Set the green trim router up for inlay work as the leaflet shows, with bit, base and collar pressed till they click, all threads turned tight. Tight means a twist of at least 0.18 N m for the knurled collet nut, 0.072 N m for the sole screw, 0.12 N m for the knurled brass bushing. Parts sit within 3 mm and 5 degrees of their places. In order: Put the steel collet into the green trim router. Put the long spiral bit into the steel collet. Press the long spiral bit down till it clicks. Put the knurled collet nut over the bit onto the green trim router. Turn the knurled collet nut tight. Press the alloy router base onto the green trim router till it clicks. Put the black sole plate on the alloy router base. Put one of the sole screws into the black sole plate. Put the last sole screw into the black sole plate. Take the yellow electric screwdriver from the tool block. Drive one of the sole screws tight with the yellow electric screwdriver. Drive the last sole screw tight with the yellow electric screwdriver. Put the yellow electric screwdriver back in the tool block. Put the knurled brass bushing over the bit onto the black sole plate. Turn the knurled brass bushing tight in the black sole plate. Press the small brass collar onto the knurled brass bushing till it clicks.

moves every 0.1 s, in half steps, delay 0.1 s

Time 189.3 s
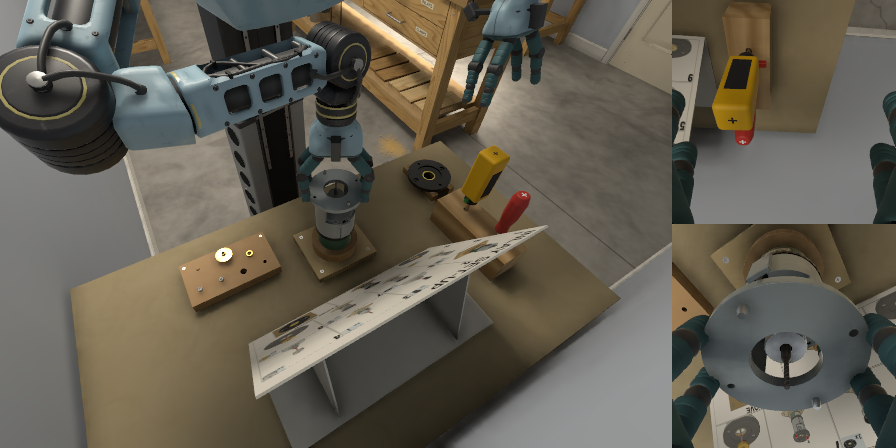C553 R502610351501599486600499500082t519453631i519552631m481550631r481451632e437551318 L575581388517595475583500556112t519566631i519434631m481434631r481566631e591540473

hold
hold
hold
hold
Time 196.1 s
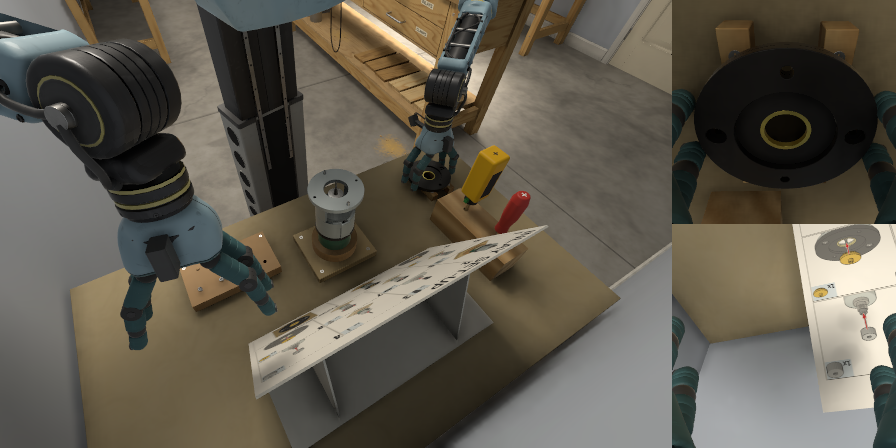C553 R467588286509595470596500529112t518434631i519566631m481566631r481434631e392527331 L561650402507599488587500550102t519559631i519441631m481441631r481559631e582563474

Lt500498500i500504500m500504500r500496500
Lt500497501i500506501m500506501r500495501
Lt500490502i500517503m500516503r500484503
Lt500482502i500527502m500527502r500474502
Lt500481502i500528502m500528502r500471502
hold
Lm500528502
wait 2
L501480502
L498456501
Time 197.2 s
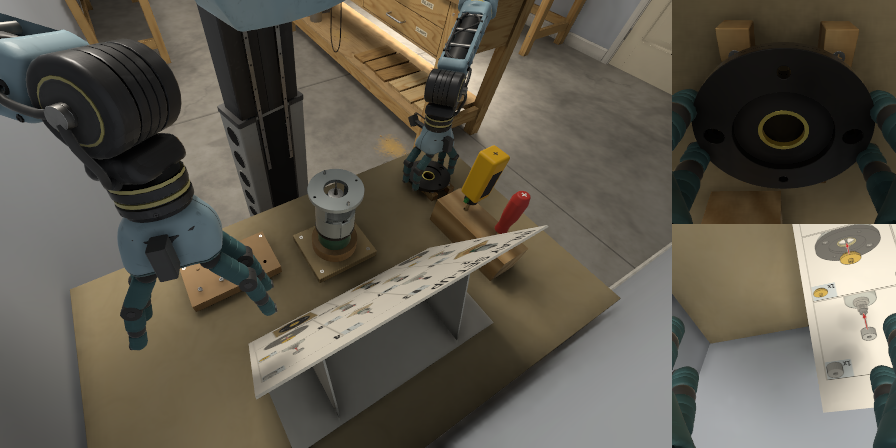C553 R467588286509595470596500529112t518434631i519566631m481566631r481434631e392527331 L561650402507599488587500550095t519555632i519444632m481444632r481556632e582563474

L491422493
L480398486
L464386470
L450384460
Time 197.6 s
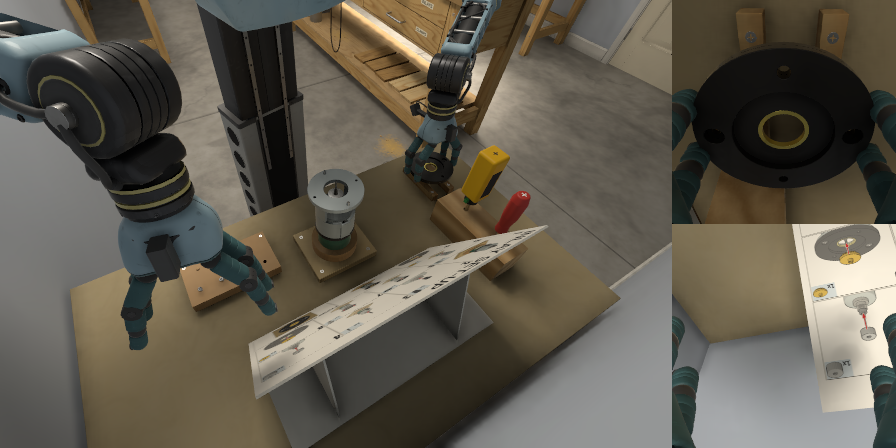C553 R467588286508595470596500529112t518434631i519566631m481566631r481434631e392527331 L560640401507599488587500550095t519555632i519444632m481444632r481556632e583560475

L437390448
L428396438
L421404432
L415412428e488512381
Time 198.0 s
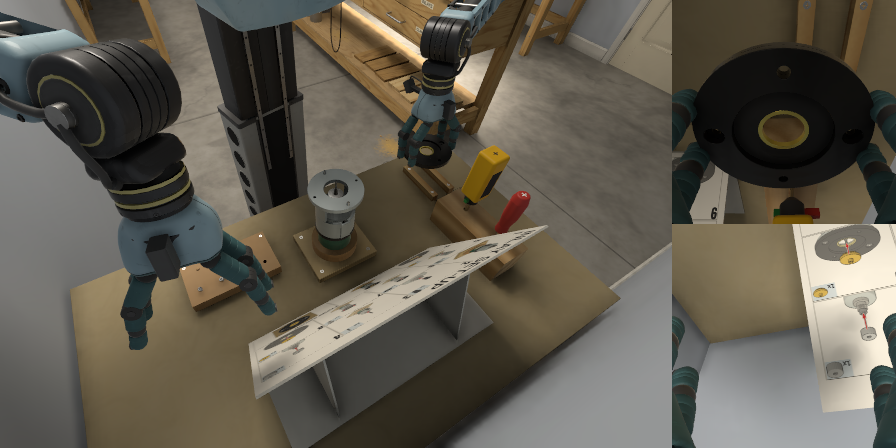C553 R467588286508595470596500529112t518434631i519566631m481566631r481434631e392527331 L551621393507599488586500550095t519555632i519444632m481444632r481556632e585560466

L411420427
L408426424
L407432422
L404438419e447484368
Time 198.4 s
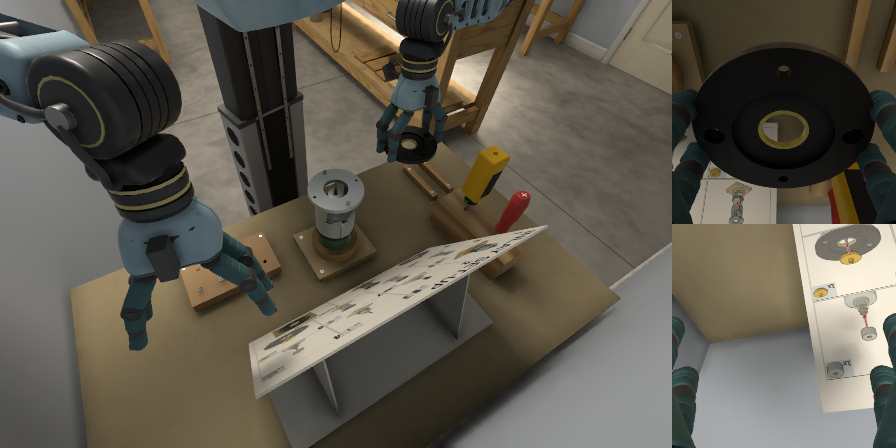C553 R467588286508595470596500529112t518434631i519566631m481566631r481434631e392527331 L537607381507599488586499550095t519555632i519444632m481444632r481556632e581562445

L403446417e446464371
L401452416e443444374
L400464414e432448384
L401476416
